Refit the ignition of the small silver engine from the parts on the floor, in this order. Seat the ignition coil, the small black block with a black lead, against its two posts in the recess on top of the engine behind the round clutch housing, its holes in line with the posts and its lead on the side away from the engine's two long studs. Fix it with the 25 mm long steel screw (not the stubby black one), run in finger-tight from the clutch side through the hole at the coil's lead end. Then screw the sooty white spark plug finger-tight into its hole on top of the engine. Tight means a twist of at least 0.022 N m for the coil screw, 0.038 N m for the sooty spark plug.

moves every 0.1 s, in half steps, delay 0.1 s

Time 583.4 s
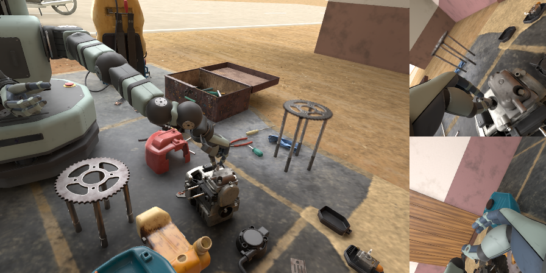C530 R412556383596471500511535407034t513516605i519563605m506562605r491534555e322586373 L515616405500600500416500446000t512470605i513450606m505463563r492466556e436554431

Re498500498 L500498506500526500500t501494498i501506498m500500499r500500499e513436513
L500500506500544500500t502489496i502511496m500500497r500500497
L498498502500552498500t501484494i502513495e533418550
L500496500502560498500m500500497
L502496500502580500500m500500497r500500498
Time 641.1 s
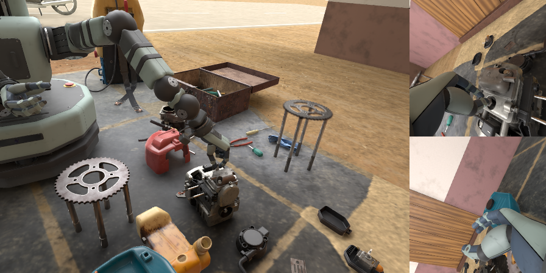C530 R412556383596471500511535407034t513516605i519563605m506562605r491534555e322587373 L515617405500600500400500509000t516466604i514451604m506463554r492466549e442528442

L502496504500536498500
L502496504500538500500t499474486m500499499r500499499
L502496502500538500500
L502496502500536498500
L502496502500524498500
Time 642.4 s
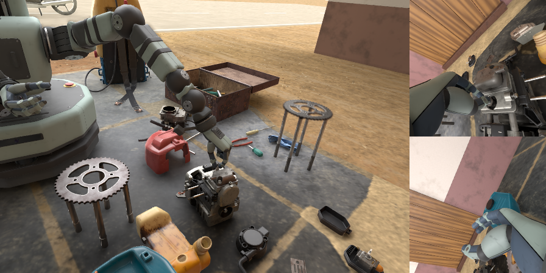C530 R412556383596471500511535407034t513516605i519563605m506562605r491534555e322587373 L515616405500600500411500546000t520467604i513451604m506462553r492464547e445525450

L500498500t499500499i500499500
Li500499500
Lt499501499i500497500
Lt497508500i500492501m500501502r500501502
Lt494515500i499489501m500500504r500501504
Lt494514501m500500506r500501504
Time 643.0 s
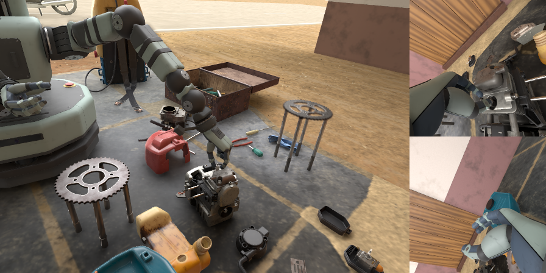C530 R412556383596471500511535407034t513516605i519563605m506562605r491534555e322587373 L515616405500600500411501546010t517475604i513443605m506463555r492465549e445525450

Lt496508500i500496500m500500505r500501505
Lt498502500m500500505r500501504
L498496500i500497500r500501503
L498486500i499496501m500500503r500500502
L500476500
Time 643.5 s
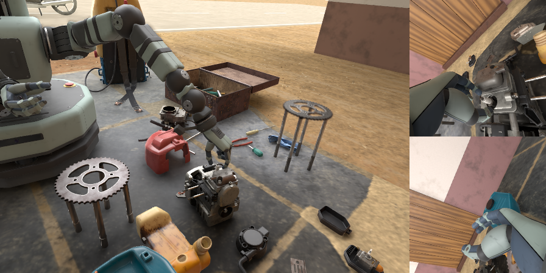C530 R412556383596471500511535407034t513516605i519563605m506562605r491534555e322587373 L515615405500600500411500546019t513482604i513439605m506463562r492466555e445524450

L498470502i500499501
L496468502i500502500
L490464503
L481458509
L473444514i500501500
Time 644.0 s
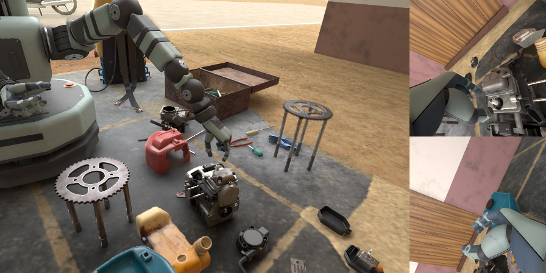C530 R412556383596471500511535407034t513516605i519563605m506562605r491534555e322587373 L513607406500600500411501546019t513482604i512438606m506463562r492466555e443517452

L467438516
L471446512
L479464511
L490482505
hold
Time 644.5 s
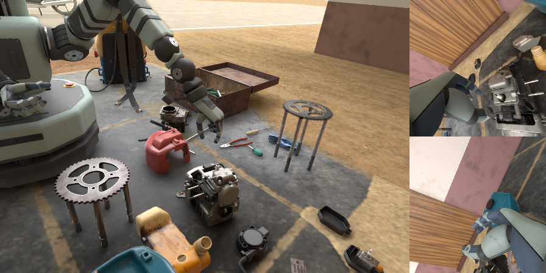C530 R412556383596471500511535407034t513516605i519563605m506562605r491534555e322587373 L507595409501600500411501546019t513482604i512439606m506463562r492466555e437506457

hold
hold
hold
hold
hold
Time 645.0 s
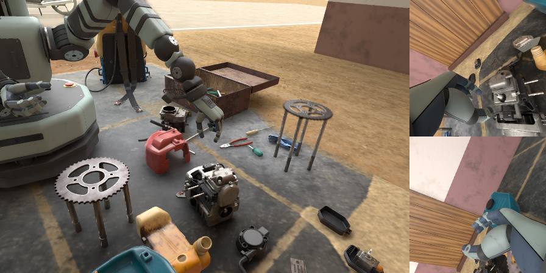C530 R412556383596471500511535407034t513516605i519563605m506562605r491534555e322587373 L507595409500600500411500546019t513482604i512439606m506463562r492466555e437506457

hold
hold
hold
hold
hold
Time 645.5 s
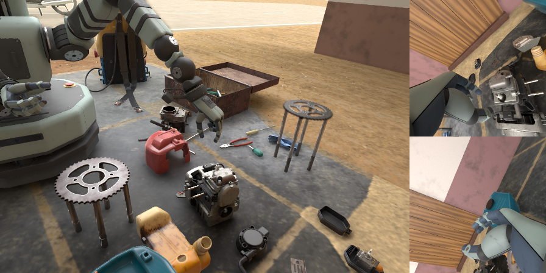C530 R412556383596471500511535407034t513516605i519563605m506562605r491534555e322587373 L507595409500600500411500546019t513482604i512439606m506463562r492466555e437506457

done
